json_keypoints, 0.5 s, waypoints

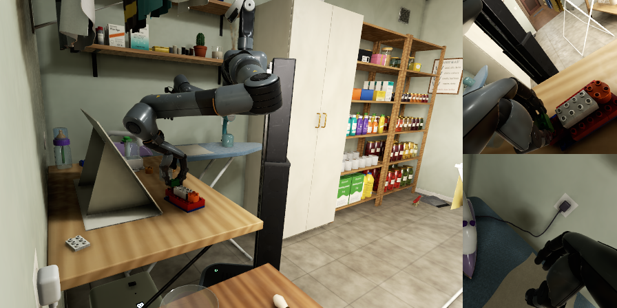R 471 -330 184, 1 0 -100, 71 -71 0, 43, tips 17 17 123, 26 76 125, 6 76 125, -13 40 66. L 250 396 61, 0 0 -100, 66 75 0, 25, tips 16 -24 123, 25 -66 125, 6 -66 124, -13 -42 57. Base. Camera 35 1207 347, 4 -97 -23, -100 -5 5
{"right": {"points": [470.4, -330.5, 303.6, 449.0, -308.0, 183.5, 493.4, -352.4, 183.7], "thumb": [16.7, 16.8, 123.4], "index": [26.2, 76.1, 125.0], "middle": [5.6, 76.1, 124.7], "ring": [-13.1, 40.2, 66.3]}, "left": {"points": [249.3, 396.3, 180.8, 264.7, 412.8, 60.8, 234.6, 378.9, 60.8], "thumb": [15.9, -24.4, 123.3], "index": [25.3, -66.2, 124.8], "middle": [5.6, -66.2, 124.4], "ring": [-13.5, -42.2, 57.0]}, "base": [0.0, 0.0, 0.000]}

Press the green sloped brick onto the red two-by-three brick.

{"right": {"points": [470.1, -330.8, 303.7, 448.7, -308.2, 183.6, 493.2, -352.7, 183.8], "thumb": [16.8, 16.2, 123.4], "index": [26.3, 76.2, 125.0], "middle": [5.6, 76.2, 124.6], "ring": [-13.3, 39.9, 66.2]}, "left": {"points": [251.0, 398.4, 173.9, 261.7, 410.5, 54.0, 241.2, 387.7, 53.8], "thumb": [19.8, -56.4, 111.8], "index": [24.3, -48.5, 118.9], "middle": [5.6, -49.3, 117.4], "ring": [-13.2, -41.4, 57.4]}}
